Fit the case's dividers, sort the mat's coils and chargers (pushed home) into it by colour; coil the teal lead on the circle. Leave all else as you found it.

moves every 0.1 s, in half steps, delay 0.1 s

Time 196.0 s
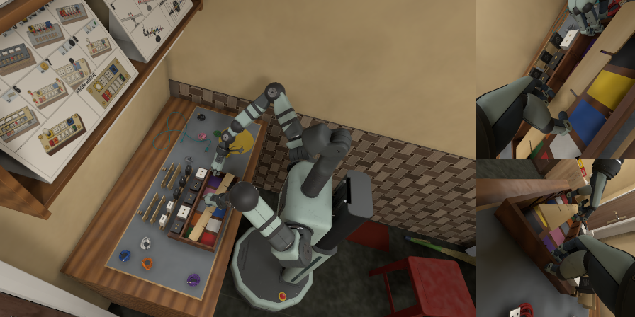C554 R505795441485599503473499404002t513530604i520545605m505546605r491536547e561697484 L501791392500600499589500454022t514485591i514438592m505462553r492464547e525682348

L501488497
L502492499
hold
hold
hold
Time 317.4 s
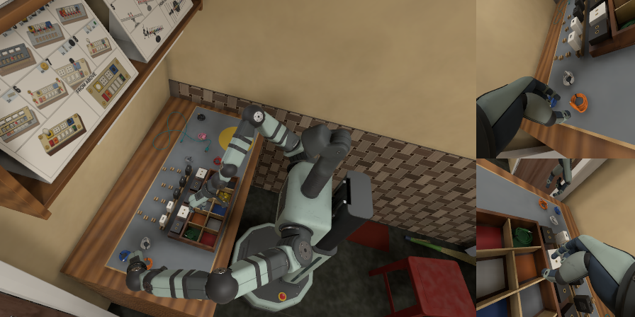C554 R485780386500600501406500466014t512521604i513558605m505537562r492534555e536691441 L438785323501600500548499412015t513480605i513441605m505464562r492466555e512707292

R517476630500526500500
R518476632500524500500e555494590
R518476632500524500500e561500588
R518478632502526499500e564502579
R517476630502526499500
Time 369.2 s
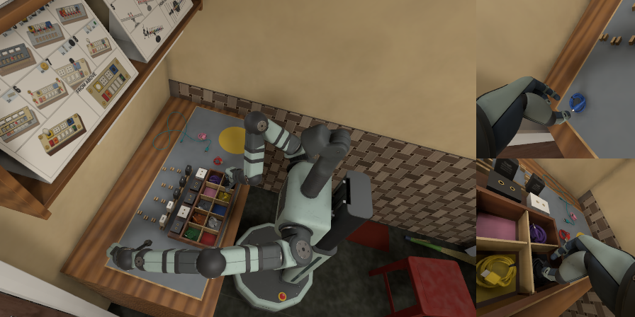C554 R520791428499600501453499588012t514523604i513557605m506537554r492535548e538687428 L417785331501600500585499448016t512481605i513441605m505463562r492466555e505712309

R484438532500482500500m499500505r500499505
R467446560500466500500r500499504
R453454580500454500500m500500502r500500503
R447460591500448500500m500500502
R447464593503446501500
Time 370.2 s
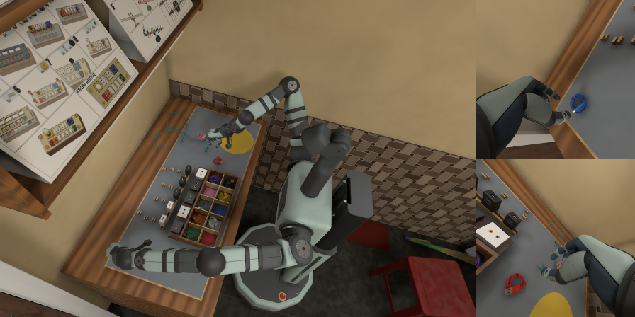C554 R498768465500600500405500531012t513522604i513557605m505537561r492534555e575688484 L416785331501600500586499448016t512481605i513441605m505463562r492466555e504713309

R486488525503484501500
R496494506501494502500
hold
hold
R504500499
hold
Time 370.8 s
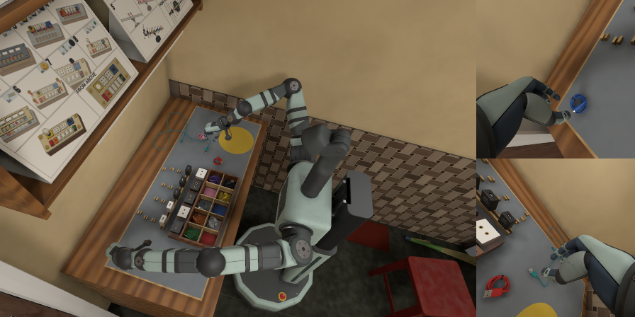C554 R495766470500600500402500521012t513522604i513557605m505537562r492534555e579694489 L416785331501600500586499448016t512481605i513441605m505463562r492466555e504713309

L504510500
L506532504
R502498499 L507548508
L507554508
L506550504
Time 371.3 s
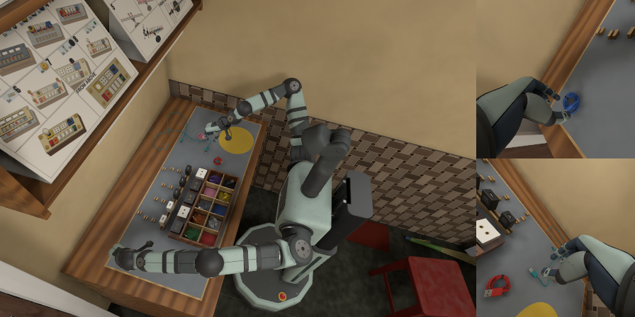C554 R495766470500600500402500521012t513522604i513557605m505537562r492534555e579694489 L417793332501600500586499448016t512481605i513441605m505463562r492466555e503716310

L504542500
L504530500
L502514499
L502500499500500500500
hold
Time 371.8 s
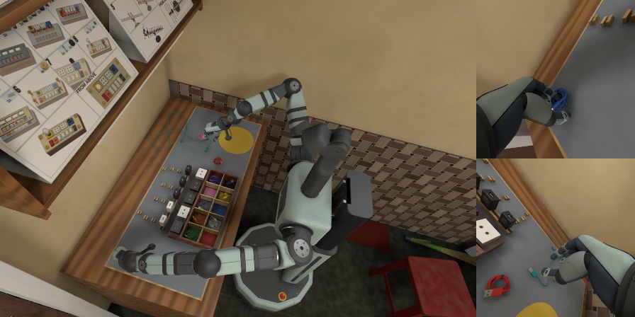C554 R495766470500600500402500521012t513522604i513557605m505537562r492534555e579694489 L417801332501600500586499448016t513481605i513441605m505463562r492466555e502722310

Lt500499499
Lt500495500i500503500
Lt500494500i500505500
hold
Lt500495500i500506500
Lt500494500i500506500
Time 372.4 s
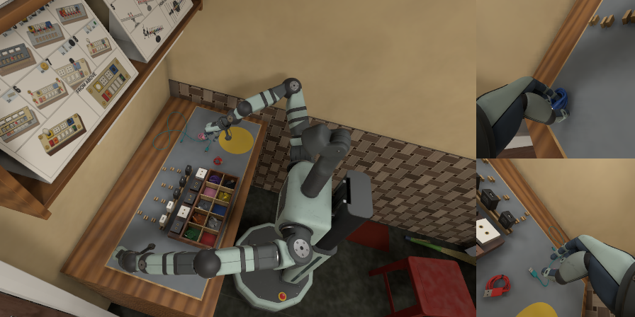C554 R495766470500600500402500521012t513522604i513557605m505537562r492534555e579694489 L418801333501600500585499448010t512477605i513444606m505463562r492466555e502722310

Li500502500
Lt501496499i501505499
Lt501492497i502509497m500500498r500500498
Lt501488496i502514496m500500497
Lr500500497
Lt501487496i502513496m500500497
Lr500500498
Lm500500497r500500498
hold
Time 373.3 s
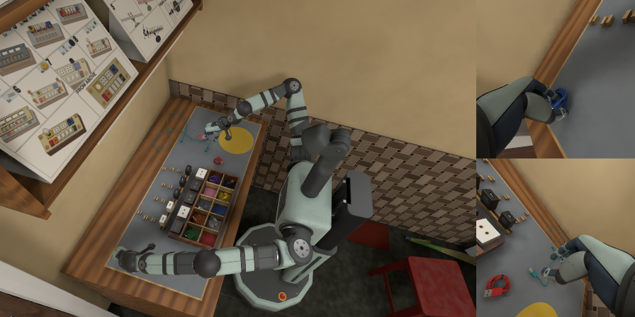C554 R495766470500600500402500521012t513522604i513557605m505537562r492534555e579694489 L417801333501600500586499448006t513474605i513447606m505463558r492466551e502722310

Lm500500497r500500498
hold
Lm500500498r500500498
hold
L502490499m500499498r500499498
L502466499
L504438500
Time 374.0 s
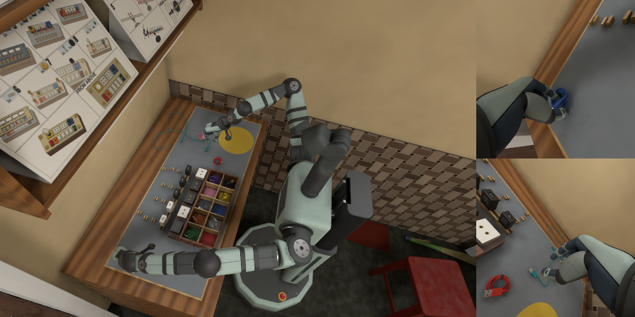C554 R495766470500600500402500521012t513522604i513557605m505537562r492534555e579694489 L417800332501600500586499448007t513474605i513447606m505463554r492465548e502722310

L507416502500502500500
L523416510500504500500r500499499
L554434529500508500500
L581458544500512500500e535426480
L600480554500516500500e536436478
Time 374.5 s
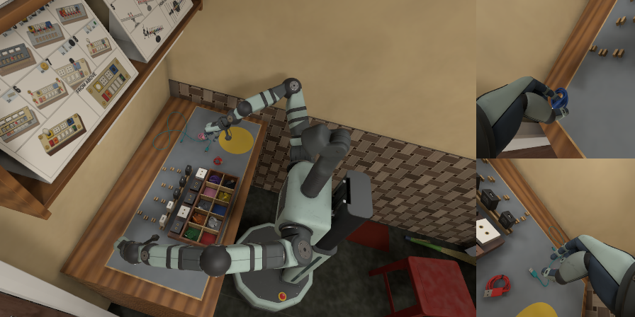C554 R495766470500600500402500521012t513522604i513557605m505537562r492534555e579694489 L425782337501600500583499445007t513474605i513447606m505462553r492464547e507705308

L610494559500518500500
L613500562499518498500
L613500562499518498500
L613500562500518500500
L614498559500518500500
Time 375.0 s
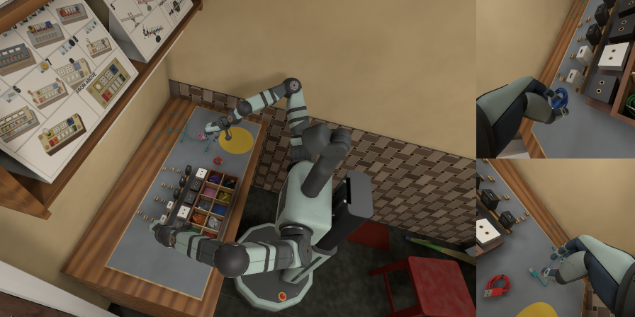C554 R495766470500600500402500521012t513522604i513557605m505537562r492534555e579693489 L455780354501600500573499432007t513474605i513447606m505462553r492464547e517689304

L614498559500518500500
L613500562499518498500
L611500563499518498500
L611498561502518499500
L612498558502518499500
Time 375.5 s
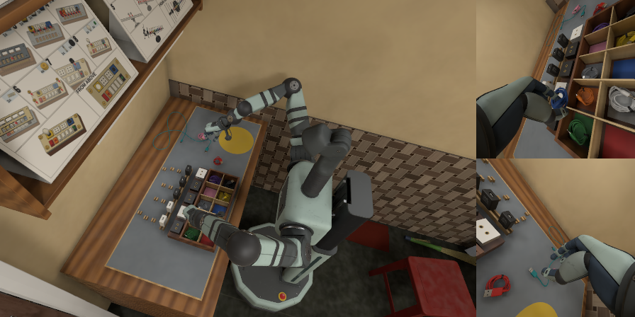C554 R495766470500600500402500521012t513522604i513557605m505537562r492534555e579693489 L485780372501600499561499421007t513474605i513447606m505462553r492464547e524680309

L604500555500518500500e511484541
L590502547500514500500
L569506536501510497500
L548516525501508497500
L528524513t502488497
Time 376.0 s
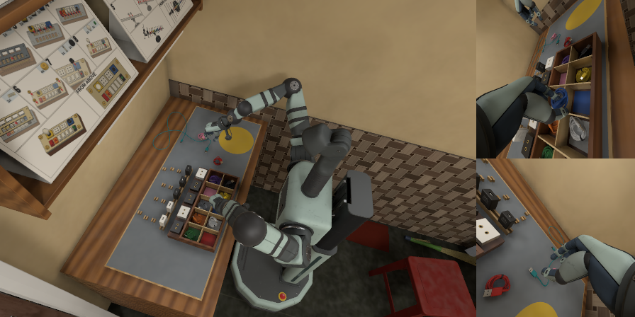C554 R495766470500600500402500521012t513522604i513557605m505537562r492534555e579694489 L509781385501600500550499413007t513474605i513447606m505462553r492464547e527676321

L515524505500502500500
L504518500
L502512499
hold
hold
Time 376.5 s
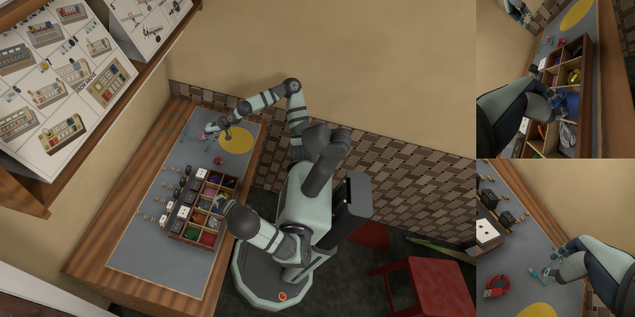C554 R495766470500600500402500521012t513522604i513557605m505537562r492534555e579694489 L511786387501600499548499413007t513474605i513447606m505462553r492464547e524678326

hold
hold
L501500497
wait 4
L501498497
L500498496
hold
hold
hold
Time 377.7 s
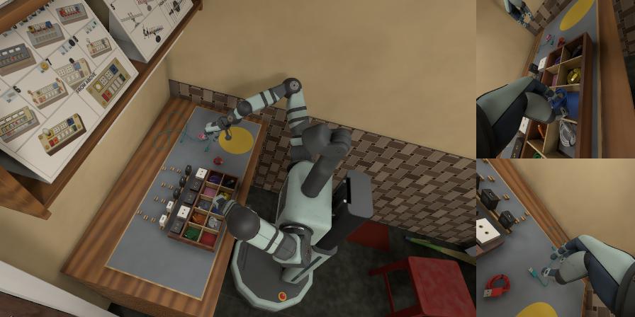C554 R495766470500600500402500521012t513522604i513557605m505537562r492534555e579694489 L511786386501600499548499413007t513474605i513447606m505462553r492464547e524678326

L501512497
L501526497503502501500
L498532501
L497532503
L498530505
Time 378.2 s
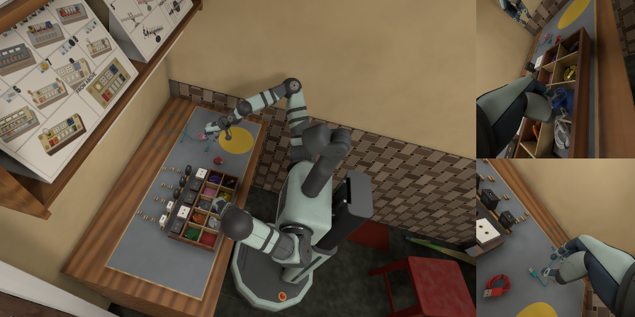C554 R495766470500600500402500521012t513522604i513557605m505537562r492534555e579694489 L511792387501600500548500412007t513474605i513447606m505462553r492464547e520683327

L498526507
L501524504
L500522500
L499514498
hold
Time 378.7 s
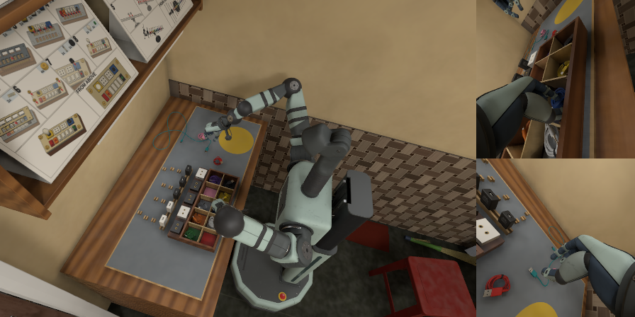C554 R495766470500600500402500521012t513522604i513557605m505537562r492534555e579694489 L510799388501600500548500412007t513474605i513447606m505462553r492464547e515689331

hold
hold
R514518497502478499500t500497500i500502500 Lt501494498i501506498
R526538495502456499500 Lt499500500i500501500
R534550494500446500500 Lt500501500i500499500
R537554495500442500500
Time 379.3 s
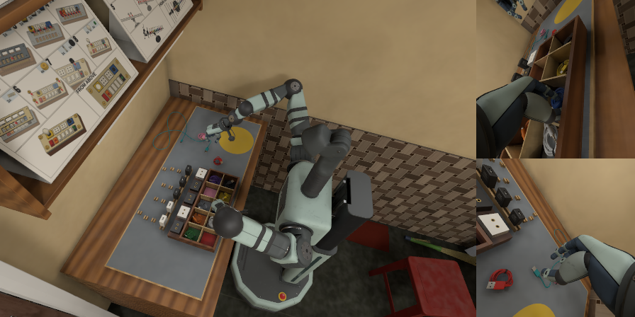C554 R497770469500600500400500504015t513520604i513558605m505537562r492534555e582698493 L510799388501600500548500412008t513475605i514447606m505462553r492464547e514690331

R532550494502444499500 Lt500501500i500499500
R527542492502452499500 Li500499500
R521530492500464500500 Lt500505500i500496500
R516520496500476500500 Lt500503500m500501504r500501504
R510512498500486500500 Li499498499m500500505r500501505
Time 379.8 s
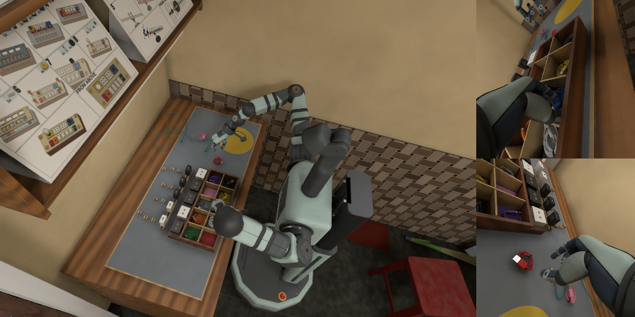C554 R505783468500600500409500459016t513519604i513558605m505537562r492534555e589710499 L510799388501600500548500412012t513478605i513444606m505462553r492464547e514690330

R507506497499492498500 L504496499m500500505r500500505
L502480499t500500499m500500505r500501505
L499460498m500501503r500501504
L498438494500498500500m500501503
L492426486500494500500m500500502
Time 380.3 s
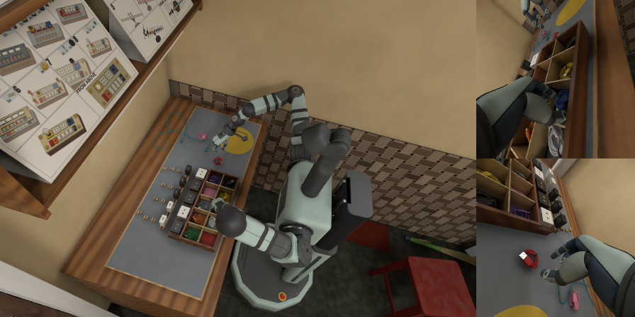C554 R506785468501600499412500452016t513519604i513558605m505537562r492534555e589711499 L510795388501600500548500412014t513479604i513442605m505463560r492466554e517686329

L468436454500482500500
L442454421500468500500
L427464402500462500500
L422468397500460500500
L424470396498458501500
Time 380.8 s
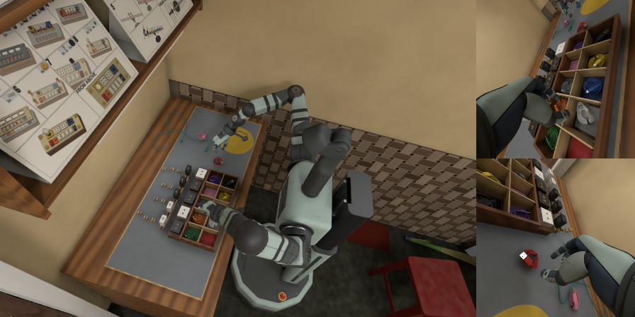C554 R506785468501600499412500452016t513519604i513558605m505537562r492534555e589710499 L499780373501600501565500424014t513479604i513442605m505463562r492466555e529676312

L424470396498456501500
L425468398498456501500
L424468396500458500500e521504458
L425470398500460500500e513506465
L430472405498462501500e507506480
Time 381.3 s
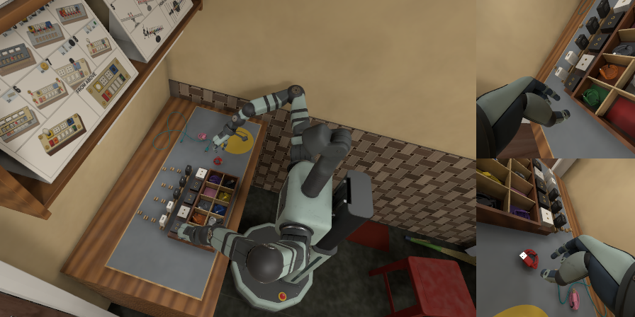C554 R506785468501600499412500452016t513519604i513558605m505537562r492534555e589710499 L478771345501600501590500456014t513479604i513442605m505463562r492466555e537675297

L446478426498470501500
L464484450500480500500
L481490473500488500500
hold
hold
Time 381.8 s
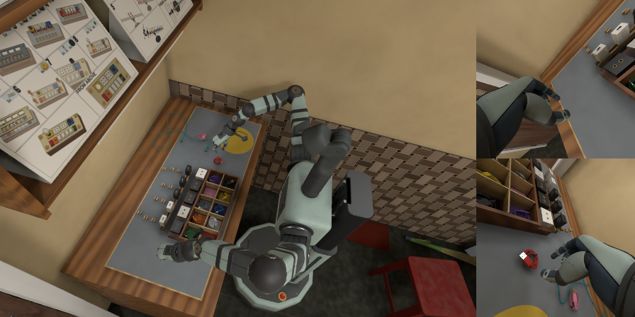C554 R506785468501600500412500452016t513519604i513558605m505537562r492534555e589710499 L465767327501600501598499479014t513479604i513442605m505463562r492466555e539676293

hold
hold
hold
R501498497
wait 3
R507516489
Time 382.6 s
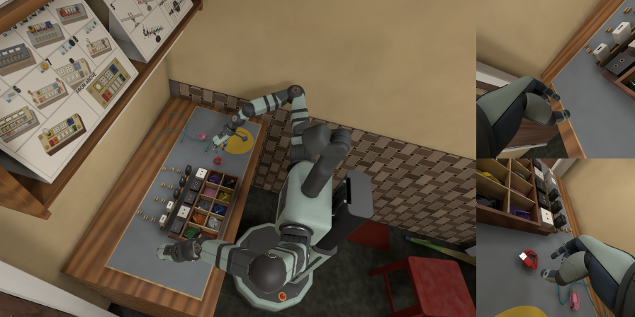C554 R506785468501600499412500452016t513519604i513558605m505537562r492534555e589710499 L465767327501600500598499479014t513479604i513442605m505463562r492466555e539676293

R510534481
R510546477
R510550477
R509544484
R505532492
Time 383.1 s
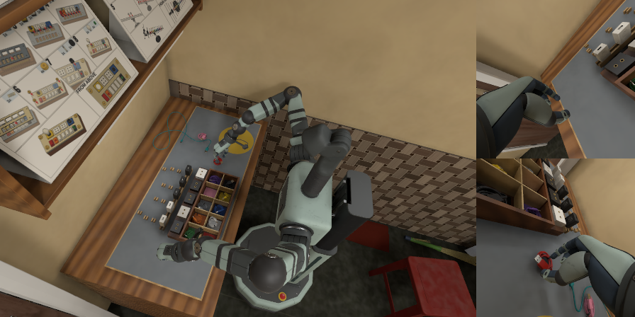C554 R508795463501600500412501452016t513519604i513558605m505537562r492534555e586713499 L465767327501600500598499479014t513479604i513442605m505463562r492466555e539676293

R503516497
R502504499e499510503
Re501506502
hold
hold
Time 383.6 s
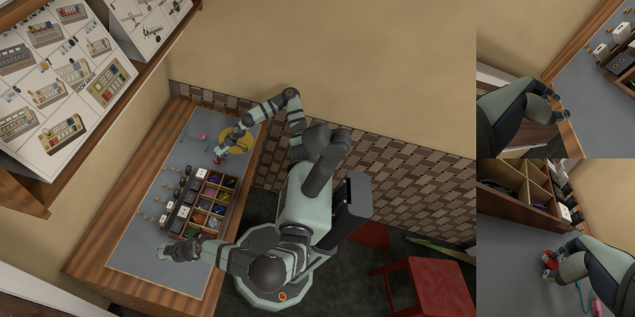C554 R509799462501600500412500452016t513519604i513558605m505537562r492534555e585715500 L465767327501600500598499479014t513479604i513442605m505463562r492466555e539676293

R502498499500498500500t500502500i500498500
Rt500505500i500495500
Rt500505500
Rt500505500i500495500
Rt500504500i500495500
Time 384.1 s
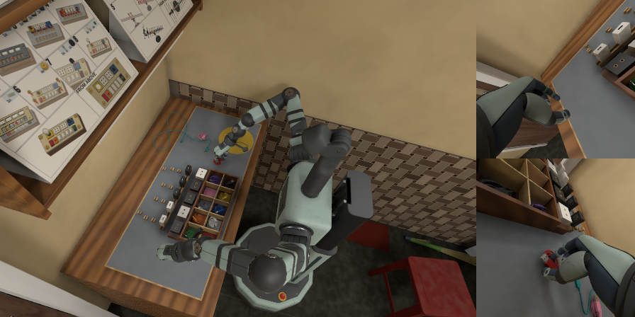C554 R509799462501600500413500451010t513523604i513554606m505537562r492534555e585715500 L465767327501600500598499479014t513479604i513442605m505463562r492466555e539676293

Rt500504500i500495500
Rt499504500
Rt500503499i501496498
Rt500507498i501492497m500500498r500500499
Rt501511496i502488495m500500497r500500497
hold
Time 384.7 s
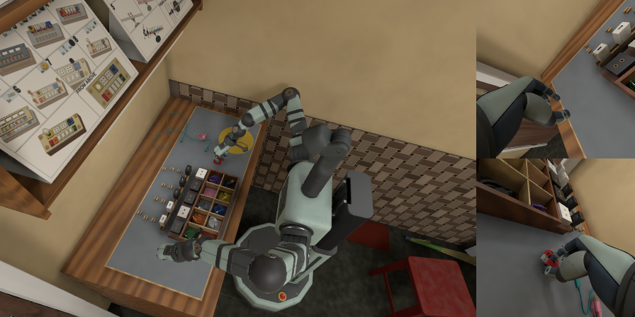C554 R509799462501600500413500451006t513526605i513551605m505537562r492534555e585715500 L465767327501600500598499479014t513479604i513442605m505463562r492466555e539676293

Ri502489497m500500497
Rr500500498
Rm500500497r500500498
hold
Rm500500498r500500498
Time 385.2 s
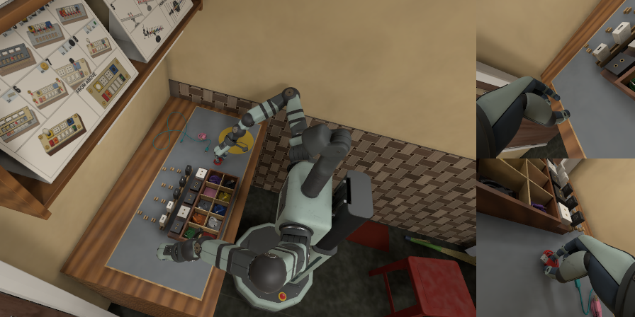C554 R509799462501600500413500451005t513526604i514550606m505537557r492534551e585715500 L465767327501600500598499479014t513479604i513442605m505463562r492466555e539676293

Rm500500498r500500498
hold
R502494499t502511497m500500498r500501498
R502472499
R502448495
R503428484
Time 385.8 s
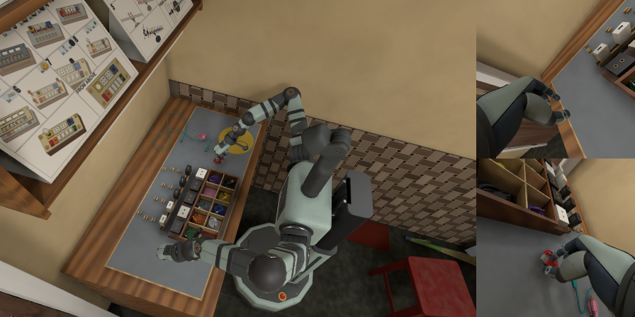C554 R509795462501600499413500451005t513526604i514550606m505537554r492535548e586714500 L465767327501600500598499479014t513479604i513442605m505463562r492466555e539676293

R502422465m500500499r500501499
R498446426
R494476389500500500500
R494492370498500501500
R497498367e404454444
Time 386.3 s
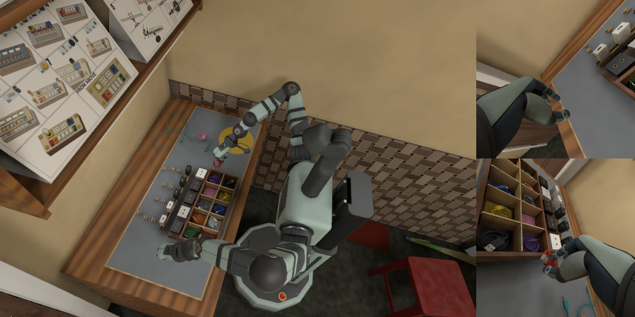C554 R508781444501600500413501452005t513526604i514550606m505537553r492536547e581703495 L465767327501600500598499479014t513479604i513442605m505463562r492466555e539676293

R499498366e398458429
R497498367
R497498367
R499500366498498501500
R499500368
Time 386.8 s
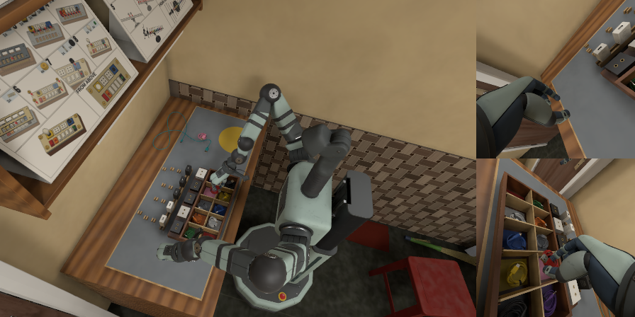C554 R506781408500600500413501452005t513526604i514550606m505537553r492536547e554690472 L465767327501600500598499479014t513479604i513442605m505463562r492466555e539676293

R498498370498500501500
R499498372e453494375
R499500374e464504381
R499500389498500501500
R499498406
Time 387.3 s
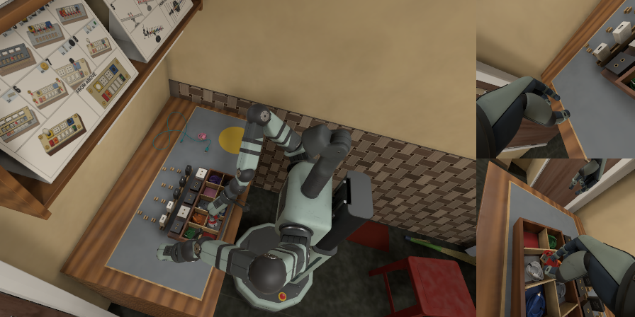C554 R505781372500600500413500451005t513526604i514550606m505537553r492536547e540686437 L465767327501600500598499479014t513479604i513442605m505463562r492466555e539676293

R501498429
R500498449
R500502466
R501506480
R502506493
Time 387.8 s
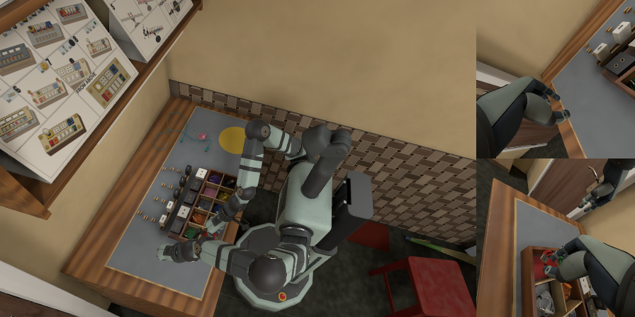C554 R504782356500600500413500452005t513526604i514550606m505537553r492536547e538688419 L465767327501600500598499479014t513479604i513442605m505463562r492466555e539676294

R502504499
R503502501 L503498501
hold
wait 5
R501500504
hold
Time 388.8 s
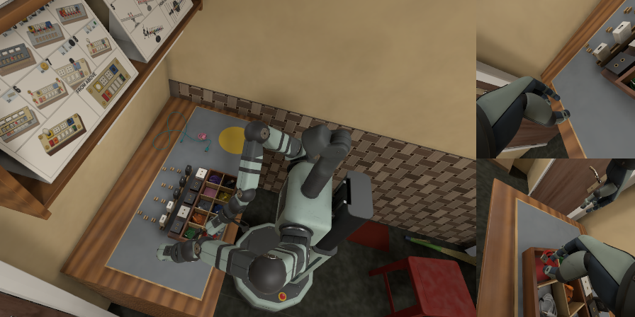C554 R504783356500600500413499452005t513526604i514550606m505537553r492536547e538688418 L465767327501600500598499479014t513479604i513442605m505463562r492466555e539676293

R503498503
hold
hold
R495510508
R487520516502502499500
R489528511
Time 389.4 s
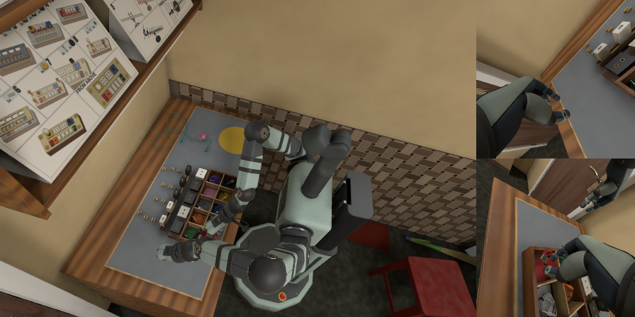C554 R504784357499600500413499452005t513526604i514550606m505537553r492536547e537689418 L465767327501600500598499479014t513479604i513442605m505463562r492466555e539676293

R494532502
R497532497
R495528498
R497526499e482530498
R501524502e481530505
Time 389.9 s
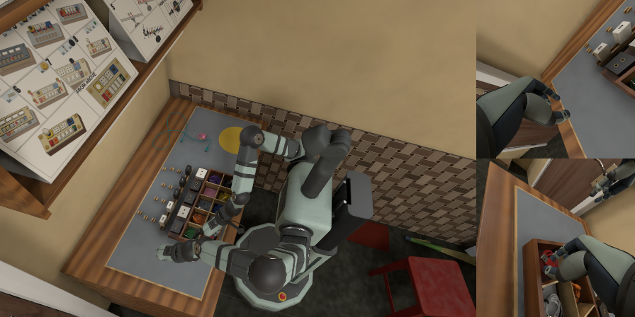C554 R501792357500600501412500452005t513526604i514550606m505537553r492536547e534695416 L465767327501600500598499479014t513479604i513442605m505463562r492466555e539676293

R501512502e489518504
R501502502
hold
hold
Rt501506499i500494498
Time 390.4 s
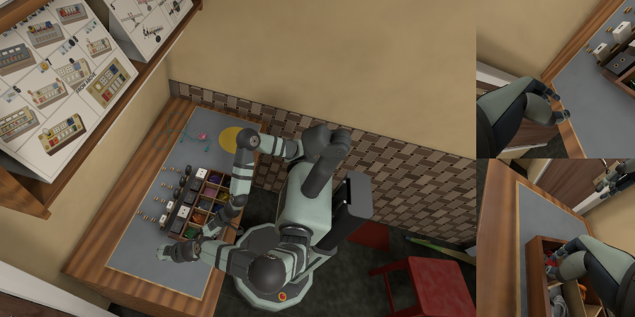C554 R501796357500600501412500452005t513526604i514550606m505537553r492536547e531699417 L465767327501600500598499479014t513479604i513442605m505463562r492466555e539676293

Rt499500500i500499500
Rt500499500i500501500
hold
Rt500499500i500501500
Ri500501500
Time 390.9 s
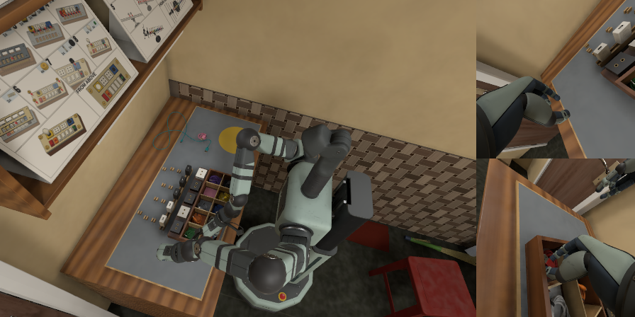C554 R501796357500600501412500452007t513525604i513552606m505537553r492536547e531699417 L465767327501600500598499479014t513479604i513442605m505463562r492466555e539676293

Rt501496500i500504500
hold
Rt500498500i500504500m500500501r500499501
Rm500499503r500499503
hold
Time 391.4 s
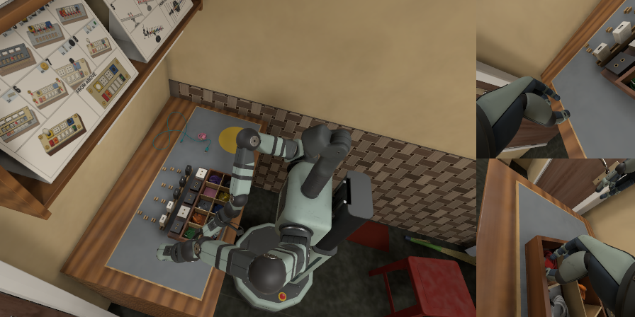C554 R501796357500600501412500452012t513522604i513556606m505537553r492536547e531698417 L465767327501600500598499479014t513479604i513442605m505463562r492466555e539676293

hold
Rm500500501
hold
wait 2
R503490501
R502470499
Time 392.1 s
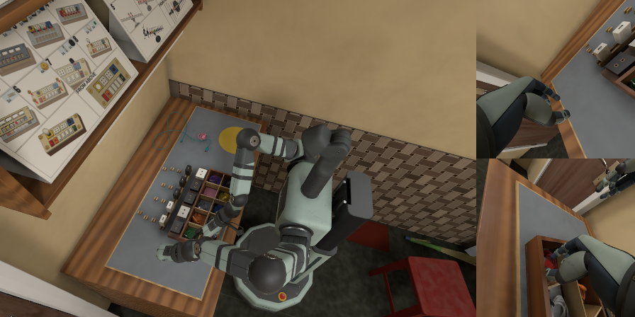C554 R501796357500600501412500452012t513522604i513557606m505537556r492535550e531698417 L465767327501600500598499479014t513479604i513442605m505463562r492466555e539676293

R501452508m500500501r500500501
R500438522m500500504r500499503
R495446553i499500500m500500502r500499504
R489474596m500500502r500499504
R487494625m500500502r500500503
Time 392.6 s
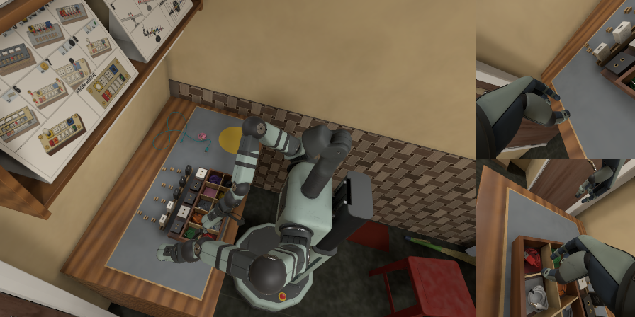C554 R500783365500600500412500452013t513522605i513557606m505536559r492534553e536690425 L465767327501600500598499479014t513479604i513442605m505463562r492466555e539676293

R486500633e519504623
R486500633m500500502e528512624
R488500633m500500502e539516620
R488498633503500501500e549520614
R487500631
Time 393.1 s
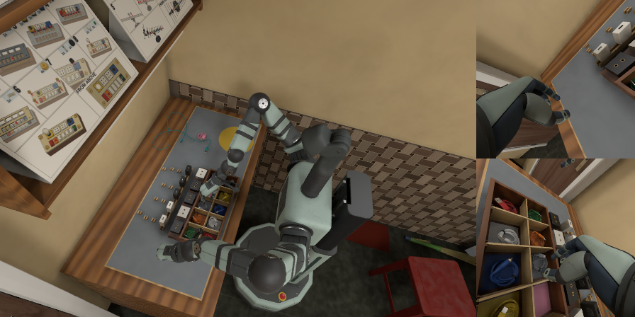C554 R496783401500600500412500452012t513522605i512557606m505536561r492534555e543691458 L465767327501600500598499479014t513479604i513442605m505463562r492466555e539676293

R488500633
R488500633
R488500633
R487500631
R487498631
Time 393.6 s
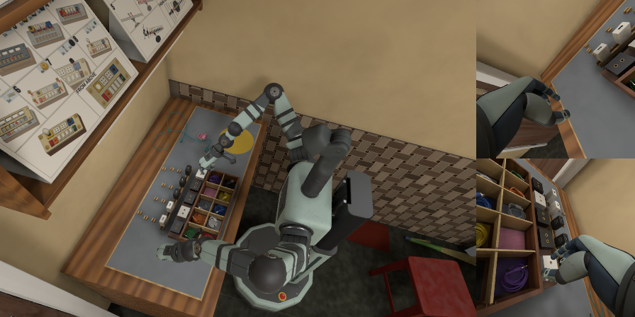C554 R492784437500600500412500452013t513522605i512557606m505536562r492534555e560697483 L465767327501600500598499479014t513479604i513442605m505463562r492466555e539676293

R487498631e544528537
R487500631e532528528
R487502631502502499500e518524519
R487500631
R489500628
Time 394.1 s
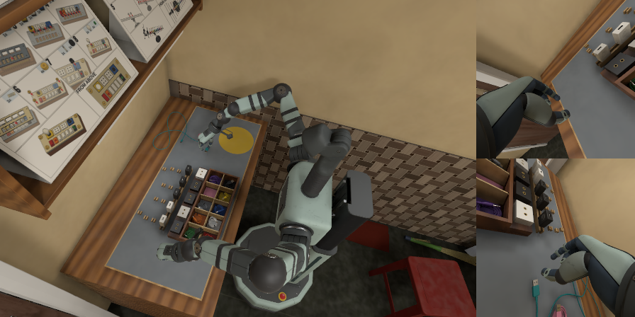C554 R488784474500600500412500452013t513522605i512557606m505536562r492534555e571704493 L465767327501600500598499479014t513479604i513442605m505463562r492466555e539676293

R490498619
R490498604
R491498585
R494500562
R497500544
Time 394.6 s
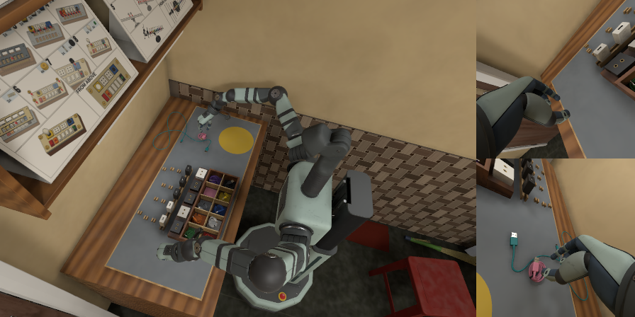C554 R485784503500600500412500452013t513522605i512557606m505536562r492534555e568709493 L465767327501600500598499479014t513479604i513442605m505463562r492466555e539676293

R499498530
R500496517
R501498508
R500498504
hold
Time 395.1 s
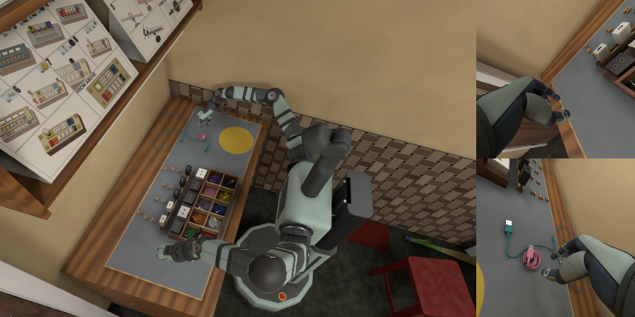C554 R484785509500600500412500452013t513522605i512557606m505536562r492534555e565712493 L465767327501600500598499479014t513479604i513442605m505463562r492466555e539676293

hold
hold
R504498499
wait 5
R502496495
hold
hold
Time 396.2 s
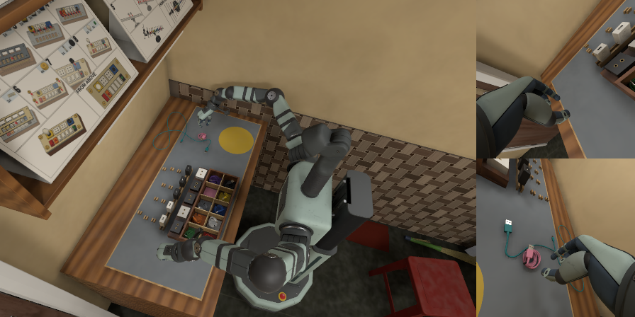C554 R484784509500600500412500452013t513522605i512557606m505536562r492534555e565712493 L465767327501600500598499479014t513479604i513442605m505463562r492466555e539676293

R501498497
hold
R501500497500502500500
R503506490500520500500t500498500i500502499
R503514484500542500500
R502516482500554500500
R502518482499558503500i500501500e523504510
